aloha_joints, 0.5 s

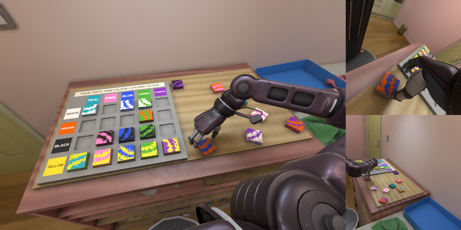R joints 104 99 -113 129 115 -64 -63, 286 -266 945, 1 1 -100, 9 100 1, 61, tips 13 3 105, 20 76 105, 5 77 105, -8 33 56, -18 33 50. Torso joints 658. Base. Head -31 50. Camera 116 -43 1375, 56 -33 -76, -52 -86 0
[1.816, 1.726, -1.973, 2.252, 2.009, -1.114, -1.104, 0.76, 0.013, 0.003, 0.105, 0.020, 0.076, 0.105, 0.005, 0.077, 0.105, -0.008, 0.033, 0.056, -0.018, 0.033, 0.050, 0.658, 0.000, 0.000, 0.000, -0.545, 0.864]

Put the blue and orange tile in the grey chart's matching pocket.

[1.796, 1.747, -1.986, 2.236, 2.014, -1.142, -1.192, 0.75, 0.013, 0.003, 0.105, 0.020, 0.076, 0.105, 0.005, 0.076, 0.105, -0.008, 0.034, 0.055, -0.018, 0.033, 0.050, 0.658, 0.000, 0.000, 0.000, -0.544, 0.864]
